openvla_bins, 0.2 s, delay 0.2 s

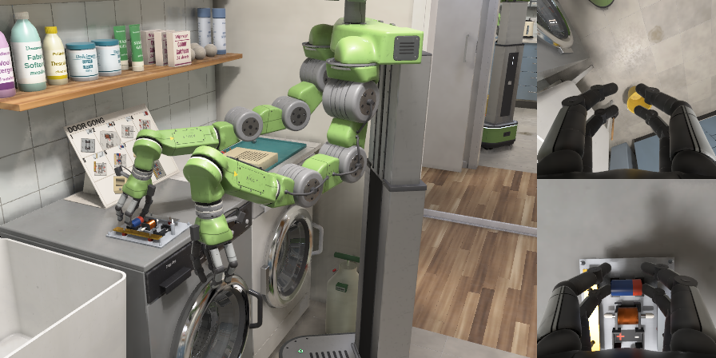R -420 114 1705, -31 84 45, 39 -32 86, 40, tips 18 -28 146, 18 28 147, -18 29 147, -18 -30 147. L -118 219 1237, 5 96 28, 63 19 -75, 24, tips 18 20 147, 18 -20 147, -18 -20 146, -18 20 146. Base. Camera 1573, 0 -94 -34

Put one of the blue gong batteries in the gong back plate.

128 128 128 128 128 128 128 128 126 128 128 130 128 128 133 129 128 123 129 128 128 128 128 128 128 47 128 128 128 128 128 128 128 128 128 128 128 128 128 128 128
